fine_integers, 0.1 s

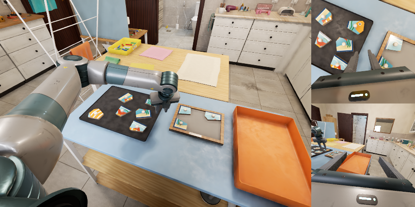R 339 -450 272, 93 36 -7, 36 -93 -3, 128. L 637 250 79, 29 22 -93, 61 -79 0, 38. Base. Head 26 43. Camera 128 36 637, 66 32 -68, 44 -90 0
33934,-44969,27227,-20895,-3610,-19349,12800,63684,25042,7852,-28191,-9565,-5273,3764,0,0,0,4526,7437

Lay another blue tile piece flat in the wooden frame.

33931,-44978,27203,-20899,-3607,-19357,12800,63393,32218,7776,-29912,-5131,-5312,3764,-3,-6,-1,4505,7439
